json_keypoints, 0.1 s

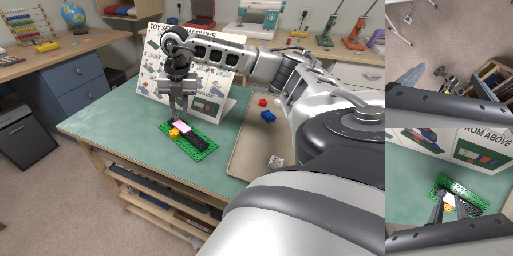R 436 -361 78, 0 0 -100, -77 -64 0, 26. L 301 471 123, 0 0 -100, 72 -69 0, 110. Base. Head -47 42. Camera 98 -61 407, 51 -54 -67, -73 -68 0
{"right": {"points": [435.3, -361.0, 197.9, 453.4, -346.2, 78.0, 418.0, -376.1, 77.9]}, "left": {"points": [300.6, 471.2, 242.7, 347.7, 426.3, 122.7, 253.9, 516.3, 122.6]}, "base": [0.0, 0.0, 0.000], "head": [-0.820, 0.734]}

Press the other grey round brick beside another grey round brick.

{"right": {"points": [386.9, -367.9, 213.9, 404.3, -352.2, 93.9, 370.4, -383.8, 93.9]}, "left": {"points": [300.1, 471.0, 242.9, 347.3, 426.1, 123.0, 253.5, 516.1, 122.8]}}
